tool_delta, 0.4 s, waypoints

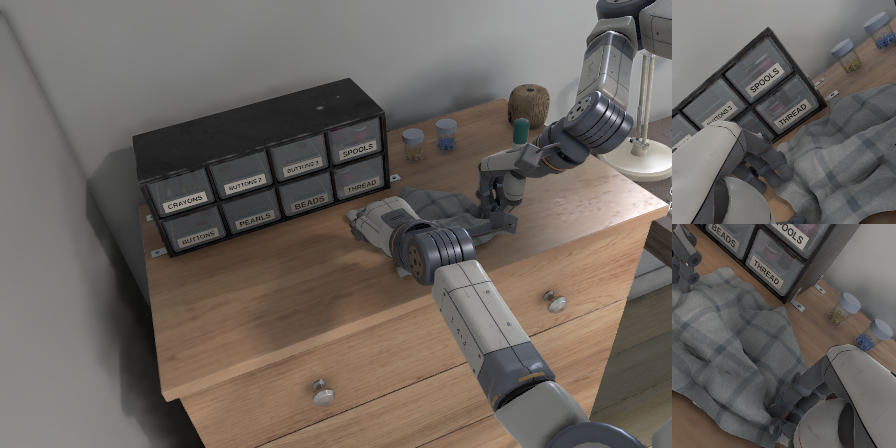R 183 537 658, -13 99 -4, -58 -5 81, 0, tips 15 44 122, 20 55 126, 4 50 124, -13 48 122, -28 50 109. L 19 535 606, -14 90 41, 33 43 -84, 33, tips 15 -25 124, 21 -73 125, 4 -73 125, -12 -73 122, -28 -75 109. Camera 558, -8 62 78, 99 12 0

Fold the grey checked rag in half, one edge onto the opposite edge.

R495500499t503517492i499485494m501496498r500500500l500500500 L500502502500500500509t499509501i500500500m500500500r500500500l500500500
